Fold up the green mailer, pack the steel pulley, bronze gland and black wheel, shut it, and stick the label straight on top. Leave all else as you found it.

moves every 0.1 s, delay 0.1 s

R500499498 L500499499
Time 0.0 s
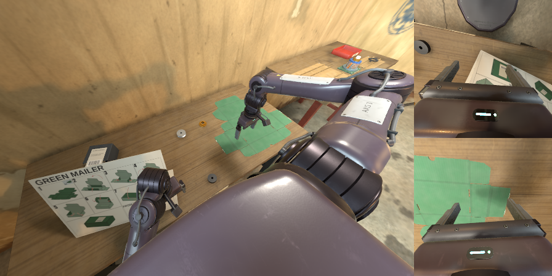C553 R549645368500600500421500438110e597550318 L463649283500600500421500439110e451627199 E462553

B500499500
B500495499
B499490498
L501500499 B499485498
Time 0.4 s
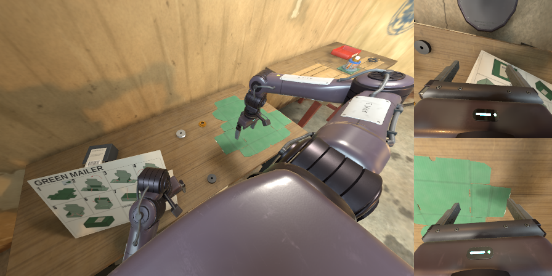C553 R550645368500600500421500438110e597550318 L464649283500600500421500439110e452627199 E462553

B499480497
B499475496
B498471496
B498467495
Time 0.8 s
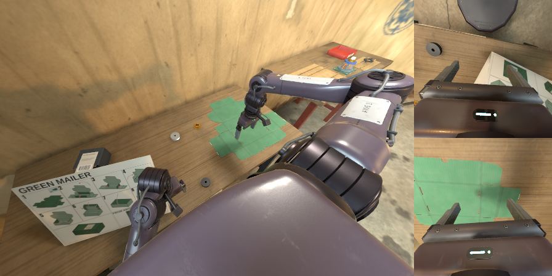C553 R550645368500600500421500438110e596550318 L464649283500600500421500439110e451627198 E462553

B498464494
B498460494
B497456494
B497453493
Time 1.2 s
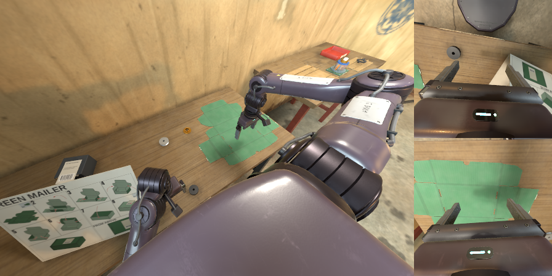C553 R550645368500600500421500438110e595550317 L464649283500600500421500439110e450627198 E462553

B497450492
B497448492
B497446492
B497444492
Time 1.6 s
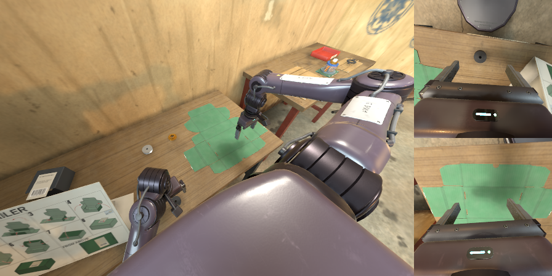C553 R550645368500600500421500438110e595550317 L464649283500600500421500439110e449627197 E462553

B497443491
B496442491
B496442491
B496442491
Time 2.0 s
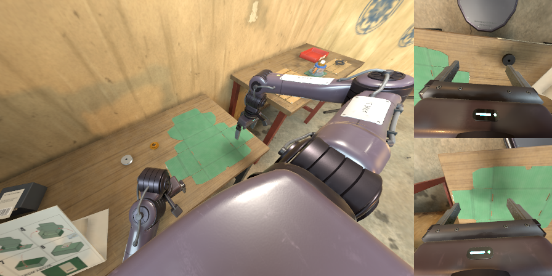C553 R549645367500600500421500438110e594550316 L464649283500600500421500439110e449627197 E462553

B497442491
B497443492
B497444492
B496446492
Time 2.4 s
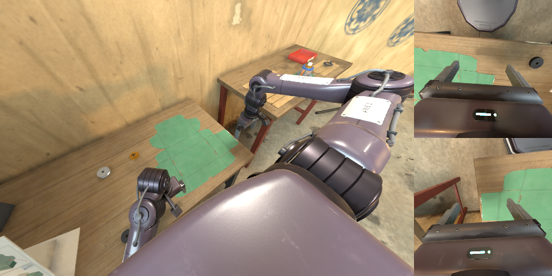C553 R549645367500600500421500438110e594550316 L463649283500600500421500439110e449627197 E462553

B497448492
B497450492
B497453492
B497456493
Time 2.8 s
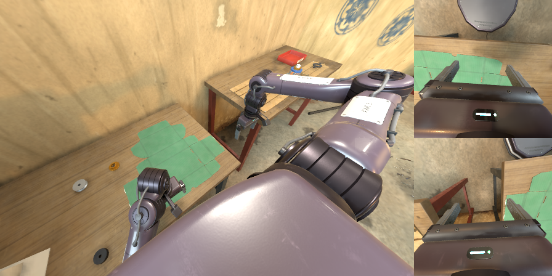C553 R549645367500600500421500438110e594550317 L463649283500600500421500439110e449627197 E462553

B498459494
B498463495
B498467495
B498472496
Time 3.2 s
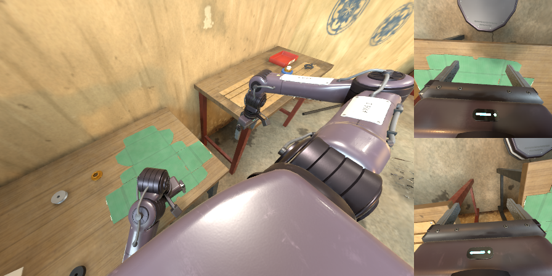C553 R549645367500600500421500438110e595550317 L463649282500600500421500439110e450627197 E462553

B499476497
B499480497
B499485497
B499490498
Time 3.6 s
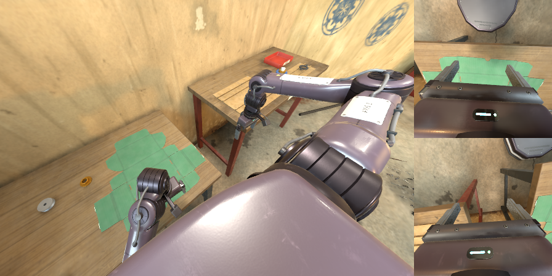C553 R549645367500600500421500438110e596550317 L463649282500600500421500439110e450627198 E462553

B500495499
hold
hold
hold
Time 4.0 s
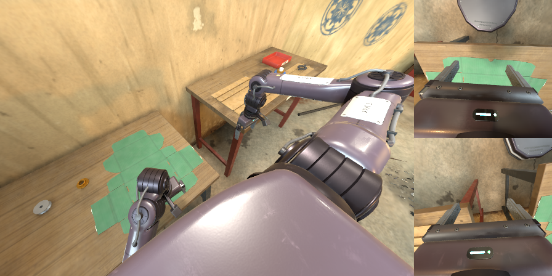C553 R549645367500600500421500438110e597550318 L463649283500600500421500439110e451627199 E462553

hold
hold
hold
hold
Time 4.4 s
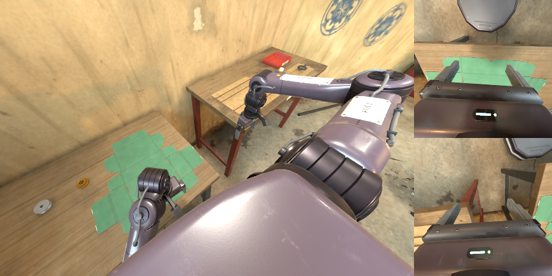C553 R549645368500600500421500438110e597550318 L463649283500600500421500439110e451627199 E462553

hold
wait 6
L500499500
L499498503502501501500
L497496507504502502500
